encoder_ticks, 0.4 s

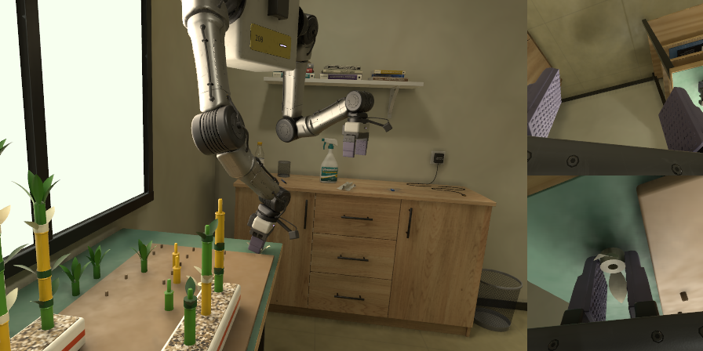R joints 23 16 -107 77 40 -63 65, 116 -71 20, -28 -10 -96, 35 -94 0, 21. L joints -16 14 -3 133 14 -115 13, 274 264 309, 0 0 -100, 0 -100 0, 94. Torso joints 652. Base. Camera 758 -923 441, -58 79 -18, 80 60 4
2309,2234,834,2926,2499,1336,2788,21,1869,2210,2015,3556,2210,740,2195,94,652,0,0,2048

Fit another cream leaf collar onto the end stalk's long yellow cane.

2315,2246,835,2959,2495,1319,2799,0,1869,2210,2014,3556,2210,740,2196,94,652,0,0,2048
